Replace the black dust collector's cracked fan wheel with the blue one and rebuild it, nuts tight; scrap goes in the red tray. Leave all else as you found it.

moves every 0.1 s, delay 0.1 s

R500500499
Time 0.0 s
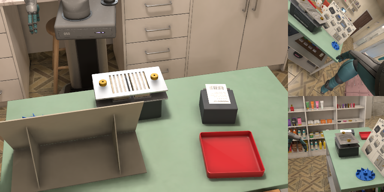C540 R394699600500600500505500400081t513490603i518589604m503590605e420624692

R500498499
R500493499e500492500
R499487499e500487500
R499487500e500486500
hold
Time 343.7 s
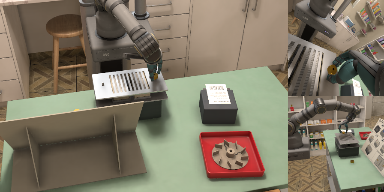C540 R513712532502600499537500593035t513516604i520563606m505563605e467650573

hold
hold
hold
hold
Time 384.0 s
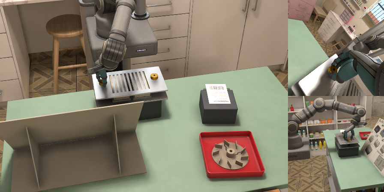C540 R466713523499600500461500592020t513522604i520554605m505554605e488652576

R500500499500499499500t504529488i498485494m500487494
R500500499500496499500t502514497i499493498m500494498
R500500499500487500500t500499500i499500500m500500501
R500500499500475500500i499501500m500501500
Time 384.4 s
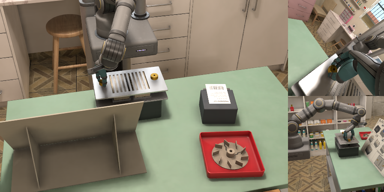C540 R466713523500600500461500592020t513522604i521554605m505554605e488652576

R500500499500456500500t500498500i500501500m500502500
R500500499500440500500t500498500i500501500m500502499
R500499500500428500500t499496500i500503500m500503500
R500499500500422501500t499494500i500507500m500507500
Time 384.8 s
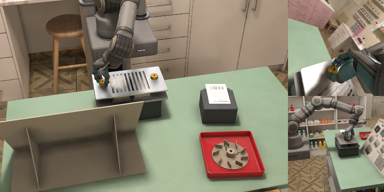C540 R466713523500600500429501571025t513519604i520557606m504558606e492646582

R500499500500420501500t500496500m501506500
R500499500500419501500t500498500i500504500m501503500
R501500501500419501500i500501500
R502501501500420500500
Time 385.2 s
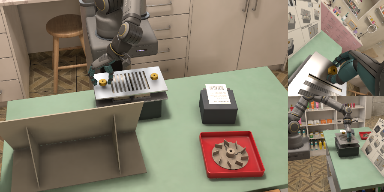C540 R466713522500600500400500505036t513515604i520563606m505563606e491632598

R503501502500426500500t500501500
R503501501500432500500
R502500501500440500500
R500499501500450500500
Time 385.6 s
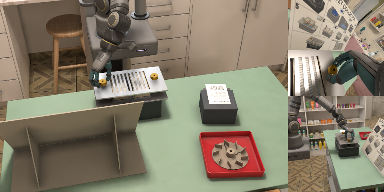C540 R466713523501600501437501422035t513515604i520564606m505563606e479623610

R499499500499460500500
R498498499499466500500
R498499499499469500500
R498499499499468500500
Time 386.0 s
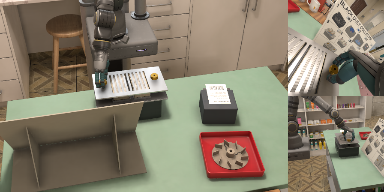C540 R467713523500600501477501403035t513516604i520564606m505563606e471621613

R499499499499465500500
R500498499499462500500e478503492
R500498498499459499500
R500498498499454499500
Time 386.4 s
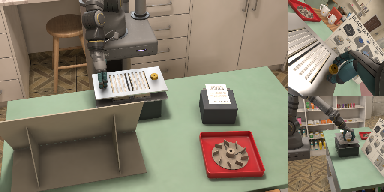C540 R466713523499600502518502402035t513516604i520564606m505563606e465621612

R500498498499443499500
R500499498499432499500
R500499499499425499500
R499500500500422499500
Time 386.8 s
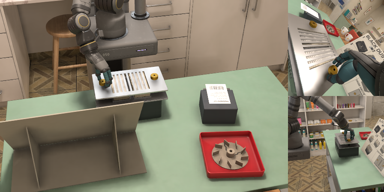C540 R467713523499600501569501427035t513516604i520564606m505563606e457624605

R498501501500421500500
R497501501501421500500
R497502500501420501500
R498502500501420501500
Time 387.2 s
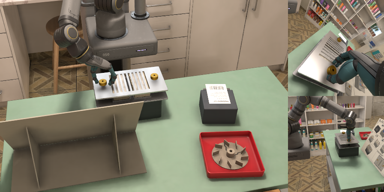C540 R467712523500600499600500505035t513516604i520564606m505563606e449635590

R498502500501421501500
R499501500501430501500
R499500500501453502500
R500500500501475502500
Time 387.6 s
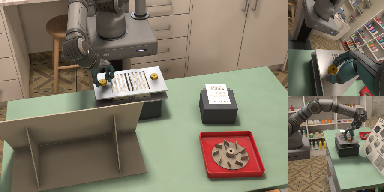C540 R466713523501600499562500579035t513516604i520564606m505563606e452648577

hold
hold
hold
Rt500501500i500497500m500498500
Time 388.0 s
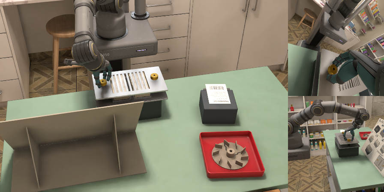C540 R466713523500600500543500590035t513516604i520564606m505563606e454651574

R499500500500502500500t500507500i500494500m500494500
R499500500500503500500t500510500i500494500
R499500500500505500500t500504500i500494500m500494500
R500500500500511500500t500499500i500494500m500494500
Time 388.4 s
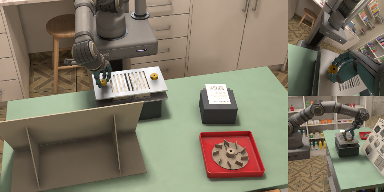C540 R466713523500600500544500590026t513520604i520559606m505559606e454651574

R500500500500522500500t501510497i499494498m500494498
R500500500500541500500t502523492i498489496m499490495
R499500499500558500500t504533487i498486495m499487493
R500499500500571500500t504531487i498485495
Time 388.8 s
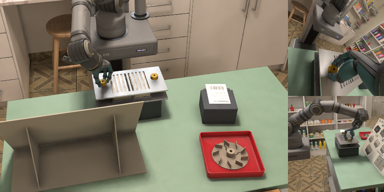C540 R466713523500600500562500579021t513522604i520556605m505555605e452649576

R500499500500577499500i498484495m500487494
R500499500500579499500t504530487
R500499500500580499500
R501499500500580499500
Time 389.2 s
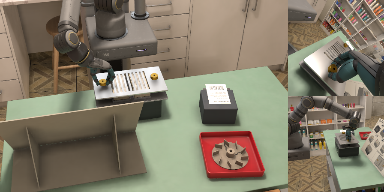C540 R466713523499600500598501522020t512523604i521555605m505555605e448637588

R501499501500580500500
R501499501500580500500
R501499501500578500500
R500499500499565500500t507531487i496486495
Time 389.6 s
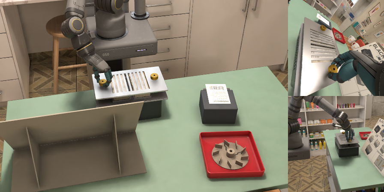C540 R466713523500600501579501439019t511522604i522554605m505554604e455625604

R501499500499550500500
R501499500498538500500
R501499500499532500500e521497508
R502499499499530500500
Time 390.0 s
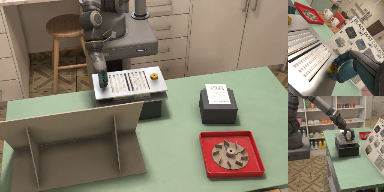C540 R466713523500600501516501401020t511523604i520556605m505555605e464621612

R502499499499530500500t507530487i497483494
R502499499499531500500
R501499499500532501500
R501499499500533501500
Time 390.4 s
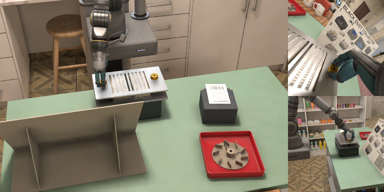C540 R466713523501600501487501401020t512523604i520556605m505555605e470621613

R501499498500536502500
R501499498499548502500
R501499498499562502500
R501498498499572502500
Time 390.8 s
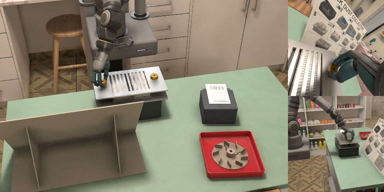C540 R466713523502600501445502416020t513523604i520556605m505555605e477622611

R501498498500577502500
R501499498500579501500
R501499498500579501500
R500499498501579501500
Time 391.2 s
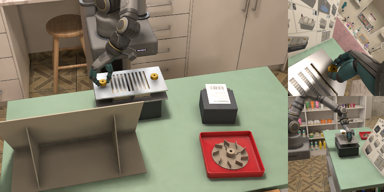C540 R466713523501600500402501482020t513523604i520556605m505554604e491630600

R500499498501579500500
R500499498501579500500
R500499499501575500500
R500499499501555500500t504530486m500488495
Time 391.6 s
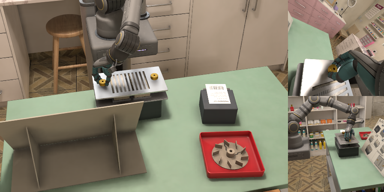C540 R466713523500600499423501564020t513523604i520556605m505555605e494645584

R499499499
R499499499501513500500
hold
hold
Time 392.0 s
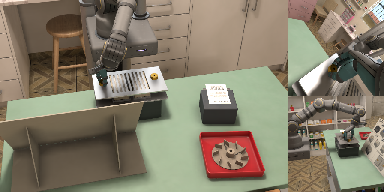C540 R466713523500600499461501592020t513523604i520556606m505555605e489652576

hold
hold
R499499500501498500500t502516495i499491497m500493497
R499499500501496500500t501500500i500499500m500499500
R499499500501486500500t500499500i500501500m500501500
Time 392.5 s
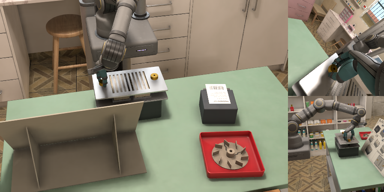C540 R466713523500600499462500593020t512523604i520556606m505555605e489652576

R499499500500474500500t500499500i500502500m500502500
R500499499500455500500t500499500i500502500m500502500
R500499500500439500500t500498500i500503500m500502500
R500499500500428500500t500493500i500506500m500507500
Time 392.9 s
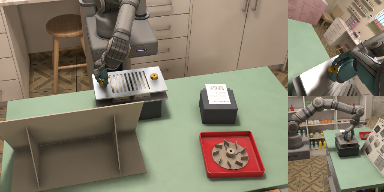C540 R466713523500600500442500581025t513521604i520559606m504558605e491649579

R500499500501423501500t500494500i500504500m501507500
R501499500501420501500t500496500m501504500
R501499500501420501500t500499500m501500500
R502500501500419500500
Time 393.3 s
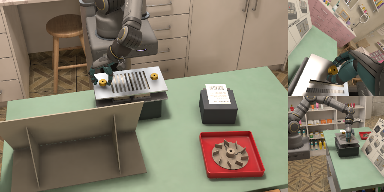C540 R466713522500600500401500516036t512515604i520563606m505565605e494636594

R502501501500420500500
R502501501500425500500
R502501501500431500500
R501500501500440500500
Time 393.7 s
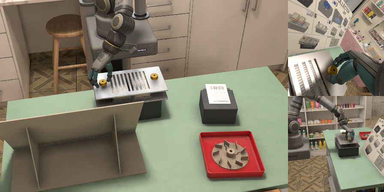C540 R466713523500600501424501435036t512515604i520563606m506563605e483624608

R500499501499450500500
R499498500499460500500
R498498499498466500500
R498498499499469500500
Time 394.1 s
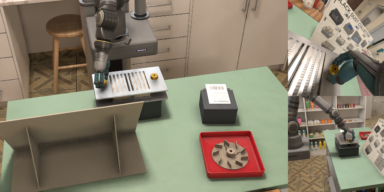C540 R467714523500600501474502403036t512515604i520563606m506563605e472621613

R498498499499469500500
R499498499499465500500
R500498498499461500500
R500498497499459499500
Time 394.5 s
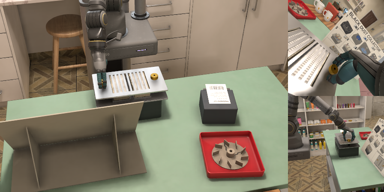C540 R466713523500600501508501400036t512515604i520563606m506563605e466621612

R501498497499453499500
R500499498499442499500e473513473
R500499499499431499500
R499499499499424499500
